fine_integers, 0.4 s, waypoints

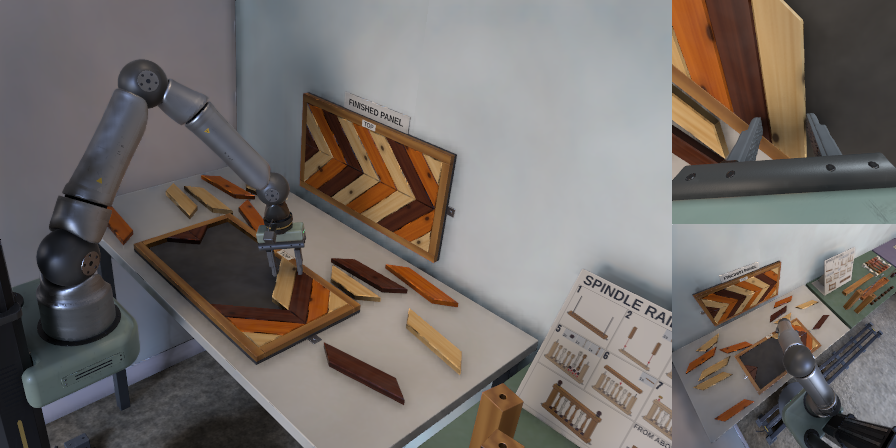R 517 -109 26, 12 -13 -98, -68 71 -18, 52. Base. Camera -322 -1102 888, 62 62 -49, 73 -68 6
51704,-10903,2625,-11398,28464,-2593,5240,0,0,0

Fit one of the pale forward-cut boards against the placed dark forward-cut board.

51643,-10870,2831,-11399,28461,-2584,5229,2,0,0
